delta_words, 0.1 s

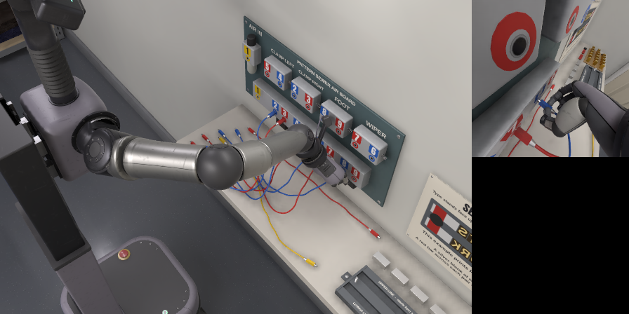R 225 1127 852, 22 87 45, 64 22 -74, 0, tips 14 31 91, 15 48 92, 5 38 53, -8 36 46. Base. Camera 1269, -3 77 63, 100 4 0

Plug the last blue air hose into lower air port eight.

R right 5 up 8 away 9 tipaway 5 tipleft 2t506526476i507474475m500500499r500500500 B500500500
